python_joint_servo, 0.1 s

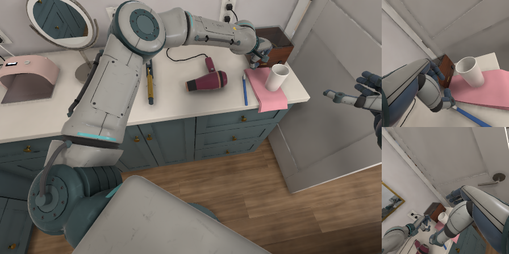R joints 151 88 38 142 23 46 -46, 520 -147 321, 54 80 -28, 83 -56 0, 93, tips 15 -10 122, 21 103 119, 4 105 123, -13 105 119, -28 101 98. L joints 112 17 43 66 -70 -20 38, 754 64 130, 21 -13 -97, -92 30 -24, 10, tips 18 -27 104, 18 -68 105, 6 -37 87, -9 -31 78, -19 -32 70. Torso joints 767. Camera 109 32 606, 44 24 -86, 48 -88 0
right.servo_j([2.638, 1.538, 0.660, 2.480, 0.401, 0.798, -0.798])
right.gripper.move(0.093)
right.move_thumb(0.015, -0.010, 0.122)
right.move_index(0.021, 0.103, 0.119)
right.move_middle(0.004, 0.105, 0.123)
right.move_ring(-0.013, 0.105, 0.119)
right.move_little(-0.028, 0.101, 0.098)
left.servo_j([1.963, 0.305, 0.743, 1.148, -1.222, -0.345, 0.671])
left.gripper.move(0.010)
left.move_thumb(0.018, -0.027, 0.104)
left.move_index(0.018, -0.068, 0.105)
left.move_middle(0.006, -0.037, 0.087)
left.move_ring(-0.009, -0.031, 0.078)
left.move_little(-0.019, -0.032, 0.070)
torso.move(0.767)

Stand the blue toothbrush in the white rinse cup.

right.servo_j([2.638, 1.541, 0.660, 2.481, 0.402, 0.798, -0.800])
left.servo_j([1.882, 0.357, 0.875, 1.112, -1.174, -0.407, 0.368])
left.gripper.move(0.011)
left.move_index(0.017, -0.068, 0.105)
left.move_little(-0.018, -0.032, 0.071)
